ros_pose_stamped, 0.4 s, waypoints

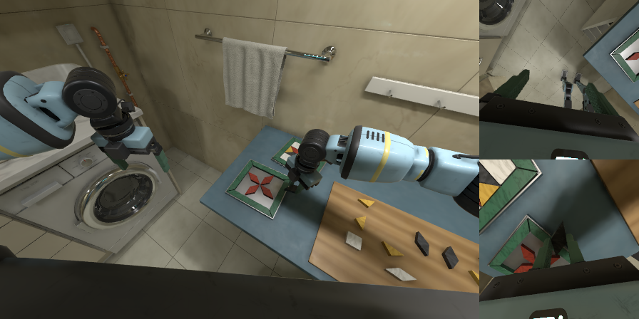R 497 -178 846, 0 -1 -100, -87 -50 1, 29. L 432 286 1011, 0 0 -100, 0 -100 0, 110. Base. Camera 171 5 1354, 66 4 -75, 7 -100 0
right_pose: {position: {x: 0.4973, y: -0.1778, z: 0.8463}, orientation: {x: 0.865, y: -0.501, z: 0.000, w: 0.003}}
right_gripper: {position: 0.0286}
left_pose: {position: {x: 0.4320, y: 0.2863, z: 1.0107}, orientation: {x: -1.000, y: 0.000, z: 0.000, w: 0.000}}
left_gripper: {position: 0.1100}
base: {forward: 0.0000, left: 0.0000, turn_left: 0.000}

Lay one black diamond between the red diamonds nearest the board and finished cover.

right_pose: {position: {x: 0.5250, y: -0.1080, z: 0.8377}, orientation: {x: 0.811, y: -0.584, z: 0.004, w: -0.002}}
right_gripper: {position: 0.0228}
left_pose: {position: {x: 0.4320, y: 0.2864, z: 1.0106}, orientation: {x: -1.000, y: 0.000, z: 0.000, w: 0.000}}
base: {forward: -0.0001, left: -0.0001, turn_left: 0.000}
